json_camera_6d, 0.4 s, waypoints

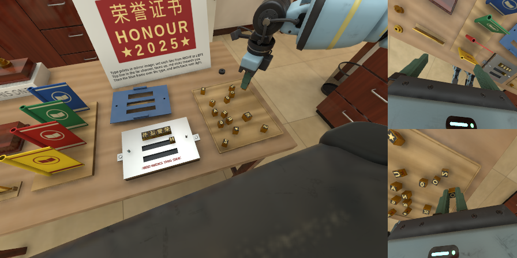R 184 -163 530, 0 52 85, 56 -71 43, 15. L -437 12 215, 0 53 85, 85 -45 28, 110. Base. Head -20 58. Camera 422, 0 -53 -85
{"right": {"position": [0.184, -0.163, 0.530], "rotation": [-0.828, -0.477, 0.295, 0.561, -0.707, 0.431], "gripper": 0.015}, "left": {"position": [-0.437, 0.012, 0.215], "rotation": [-0.528, -0.723, 0.446, 0.849, -0.447, 0.281], "gripper": 0.110}, "base": [0.000, 0.000, 0.000], "head": [-0.353, 1.015]}

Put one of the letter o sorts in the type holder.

{"right": {"position": [0.061, -0.087, 0.466], "rotation": [-0.980, -0.168, 0.105, 0.198, -0.835, 0.513], "gripper": 0.010}, "left": {"position": [-0.437, 0.012, 0.215], "rotation": [-0.528, -0.723, 0.446, 0.849, -0.447, 0.281], "gripper": 0.110}, "base": [0.000, 0.000, 0.000], "head": [-0.352, 1.014]}
